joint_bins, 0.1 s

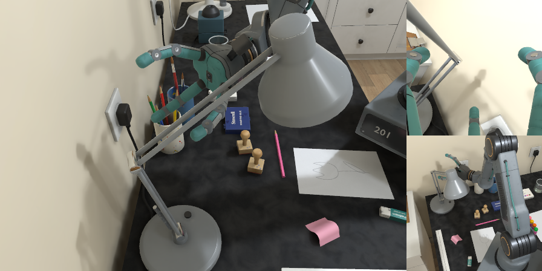R joints 43 36 129 111 85 -113, 586 -269 316, 99 -3 -11, -1 -99 15, 133, tips 0 -75 147, 64 37 147, -64 37 147. Torso joints 514. Camera 801 68 624, -47 -55 -69, -73 68 -5

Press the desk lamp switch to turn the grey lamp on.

128 126 127 129 113 142 210 128 131 127 125 127 127 131 126 127 128
